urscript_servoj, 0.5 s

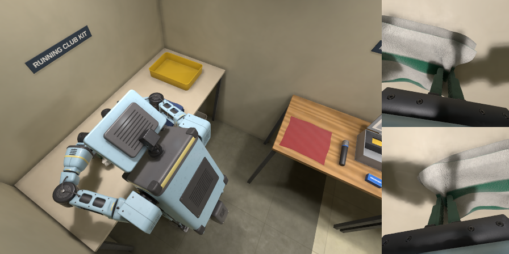R joints 117 20 -82 83 85 -96 -120, 566 -85 70, -1 0 -100, -3 100 0, 10. L joints 125 23 -94 86 -87 88 65, 558 96 72, 0 1 -100, -3 100 1, 12. Torso joints 342. Base. Camera -214 267 1204, 28 -48 -83, -86 -50 0
servoj([2.0371, 0.3559, -1.4317, 1.4466, 1.4824, -1.6771, -2.0921]) # right
rq_move(232) # right
servoj([2.1859, 0.3990, -1.6450, 1.5030, -1.5105, 1.5357, 1.1298]) # left
rq_move(227) # left
set_torso([0.342])
set_base([0.000, 0.000, 0.0000])

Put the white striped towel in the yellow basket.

servoj([2.1381, 0.3378, -1.3891, 1.4334, 1.5652, -1.7621, -2.0180]) # right
rq_move(243) # right
servoj([2.2721, 0.3892, -1.5865, 1.4472, -1.4394, 1.6385, 1.0340]) # left
rq_move(240) # left
